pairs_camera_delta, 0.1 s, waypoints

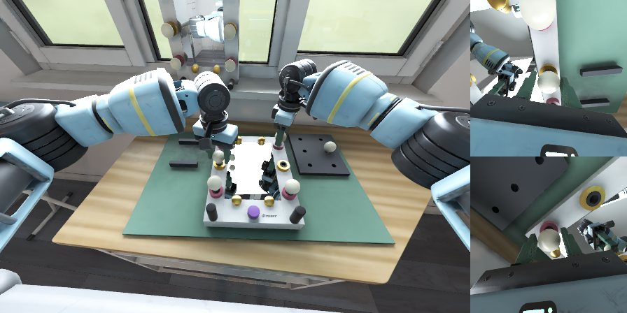R 163 -67 559, 0 68 74, -47 65 -60, 47. L -52 2 496, 0 67 74, -93 -27 25, 47. Base. Camera 458, 0 -67 -74

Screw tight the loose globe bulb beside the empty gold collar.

R: position x=-1 y=+0 z=-1 rotation rx=+0.0 ry=-6.7 rz=-7.4 | L: position x=-1 y=+0 z=+0 rotation rx=-0.6 ry=-10.2 rz=-11.2 | base forward=+0 left=-1 turn_left=+0.0
